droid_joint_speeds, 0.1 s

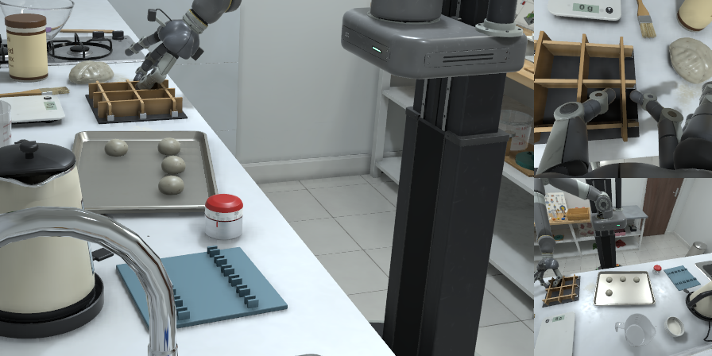R joints 94 59 41 113 -15 -7 38, 486 -452 43, 64 -15 -75, -13 -99 9, 24, tips 0 -25 176, 30 125 157, 0 22 178, -30 125 157. Torso joints 875. Camera 1006 1550 643, -36 -85 -38, -93 38 4

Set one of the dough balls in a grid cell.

[0.04, -0.11, 0.05, 0.06, 0.02, 0.05, 0.01, 0.81, 0.000, -0.038, -0.001, 0.000, 0.000, 0.000, 0.000, 0.041, -0.001, 0.000, 0.000, 0.000, 0.002]
